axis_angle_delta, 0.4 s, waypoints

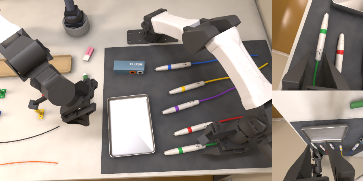R 432 85 118, 15 54 -83, -98 -2 -20, 42. L 509 421 29, 10 -40 -91, -99 -15 -4, 38. Camera 672 244 758, -44 -2 -90, 3 100 -4

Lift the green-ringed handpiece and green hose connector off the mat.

right position: 0.0 0.0 0.0; rotation: 0.13 0.56 -0.82 0.1
left position: -0.2 -0.1 -1.4; rotation: 0.67 -0.74 -0.08 0.9
